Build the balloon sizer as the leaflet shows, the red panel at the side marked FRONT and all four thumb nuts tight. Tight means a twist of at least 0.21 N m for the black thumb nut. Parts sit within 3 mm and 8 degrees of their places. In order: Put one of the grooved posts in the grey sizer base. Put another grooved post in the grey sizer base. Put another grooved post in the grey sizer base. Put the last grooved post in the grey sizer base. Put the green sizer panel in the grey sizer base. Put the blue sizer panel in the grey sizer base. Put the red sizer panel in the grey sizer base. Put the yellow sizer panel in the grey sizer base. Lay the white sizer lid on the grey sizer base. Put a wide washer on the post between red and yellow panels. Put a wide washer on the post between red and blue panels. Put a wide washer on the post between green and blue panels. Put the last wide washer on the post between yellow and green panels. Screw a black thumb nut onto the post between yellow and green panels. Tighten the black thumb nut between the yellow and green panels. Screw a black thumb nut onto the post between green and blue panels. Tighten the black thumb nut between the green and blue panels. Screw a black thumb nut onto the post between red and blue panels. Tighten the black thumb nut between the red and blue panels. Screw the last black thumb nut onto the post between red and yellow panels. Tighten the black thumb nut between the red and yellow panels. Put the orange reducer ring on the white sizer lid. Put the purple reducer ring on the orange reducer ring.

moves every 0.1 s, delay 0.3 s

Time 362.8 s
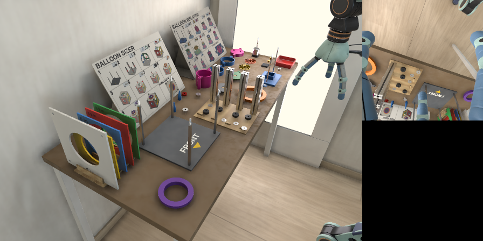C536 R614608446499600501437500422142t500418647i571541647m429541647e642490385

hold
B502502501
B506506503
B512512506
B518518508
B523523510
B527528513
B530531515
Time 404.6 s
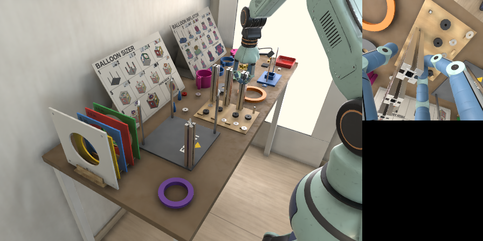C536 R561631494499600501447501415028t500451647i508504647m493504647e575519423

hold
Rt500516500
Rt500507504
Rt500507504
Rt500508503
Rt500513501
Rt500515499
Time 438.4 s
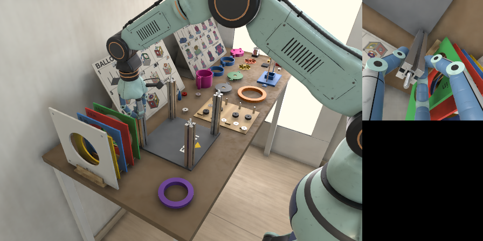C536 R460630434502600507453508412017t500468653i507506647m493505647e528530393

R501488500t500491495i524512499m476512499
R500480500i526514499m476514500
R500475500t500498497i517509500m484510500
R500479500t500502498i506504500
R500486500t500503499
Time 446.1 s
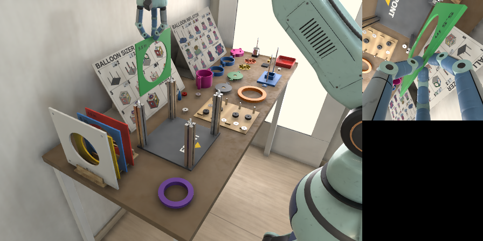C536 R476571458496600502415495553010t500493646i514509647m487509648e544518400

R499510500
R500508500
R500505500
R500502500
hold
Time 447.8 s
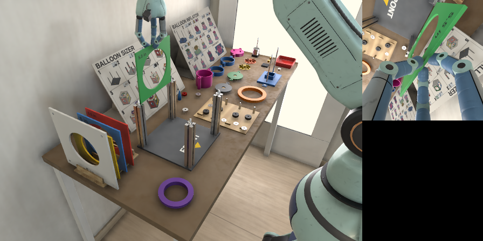C536 R475578457497600504415496553010t500493646i514509647m487509648e544517399

hold
hold
R500504500
R500509500
R500518500500499500500
R500528500
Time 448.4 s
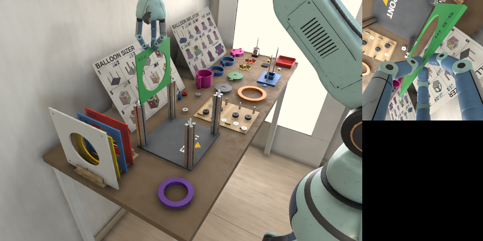C536 R475579457497600504415495553010t500493646i514509647m487509648e544517399

R500537500
R499542500
R500544500499500499500
R500545501
R500544501
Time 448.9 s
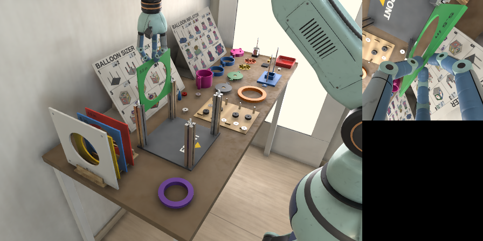C536 R475592457497600504415496552010t500493646i514509647m487509648e543518399

R501540500
R501533500
R500525499
R500514499
R501507500
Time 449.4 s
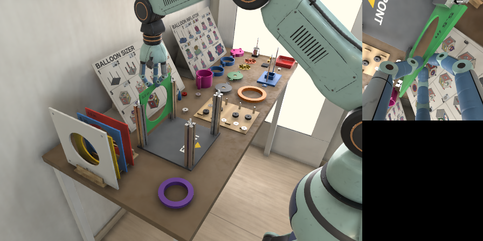C536 R475617457498600503415497552010t500493646i514509647m487509648e538526403

hold
hold
hold
Rt500505498i500499500m500499500
R500499499t500499500i499500500m500499500
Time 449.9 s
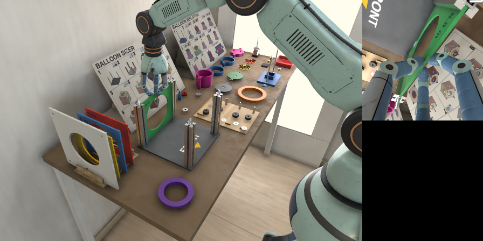C536 R475623457498600503415497552010t500493646i514509647m487509648e537527404

R500498499t500498500i502501500m498501500
R500497500t500496500i504501500m496501500
R500494500t500486500i510503499m491503499
R500490499500501500500i510503499m491503498
R496482496500506500500t500491500i505502499m495501499
R490475491500512500500i498499500m501499500
R482477482499522500500i496498500m503498500
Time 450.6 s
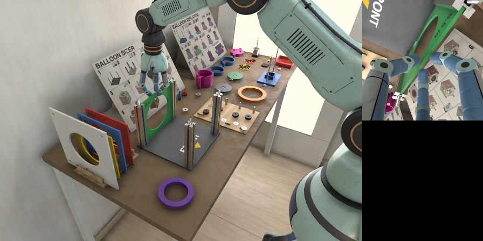C536 R475620457498600503415497553029t500481646i521513647m480513647e538526403

R475483475499531500500i497498500
R470490470499536500500
R467495467499539501500
R466500466499540501500
R466503465499541501500
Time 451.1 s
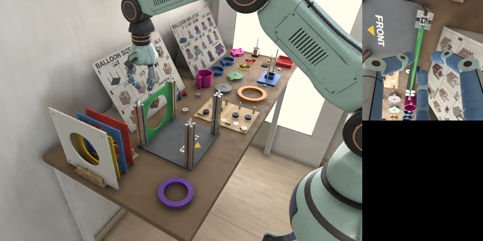C536 R464610446499600502448498585029t500478646i519512646m480511647e534526398

R465506465499540500500
R464507465499540500500
R465508466499536501500
R469507469500529501500
R477506475500520500500
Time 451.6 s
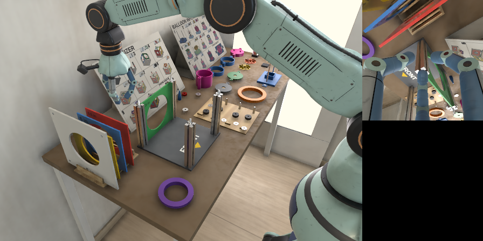C536 R446611429499600501515499599028t500478646i519511646m481511647e525533392

R485504484499510500500
R492502493499504501500
hold
hold
hold
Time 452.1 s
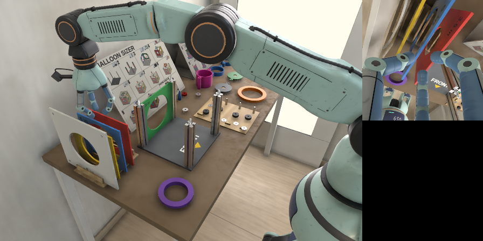C536 R433614415500600500552500585028t500478646i519511646m481511647e516546386

R499502501
R498506501
R497512502
R497516502
R498517501
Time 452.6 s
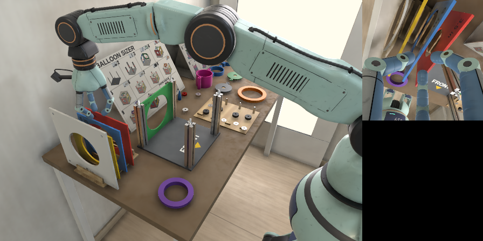C536 R433615415499600500552501585028t500478646i519511646m481511647e515547386

R498514499
R499510499
R499505499
hold
hold
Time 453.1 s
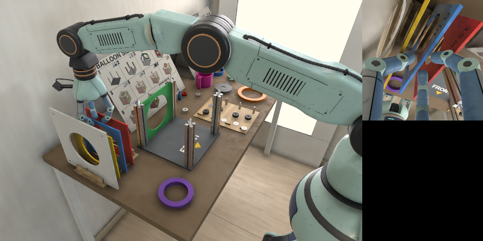C536 R432623416499600500552501585028t500478646i519511646m481511647e514552387

hold
Rt500507501i496497501m505497501
Rt500510498m505497500
Rt500511497i495497500m505497500
Rt500512495
Rt500511496
Rt500510497i498499499m502499499
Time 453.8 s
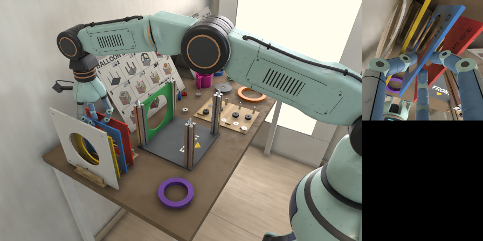C536 R431623416499600500552501585018t500486646i516509647m484509647e514552387

Ri497497498m503497498
Rt500509498i496494498m503494498
Rt500510497i495491497m504491497
Ri495489496m504489496
Ri495488495m505488495
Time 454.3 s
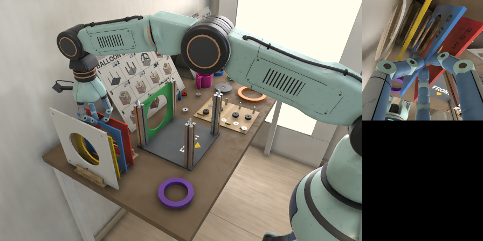C536 R431623416499600500552501585012t500494644i514511647m486511647e514552387

hold
R500500500
R500496500
R500490500
R502479500
R504469499
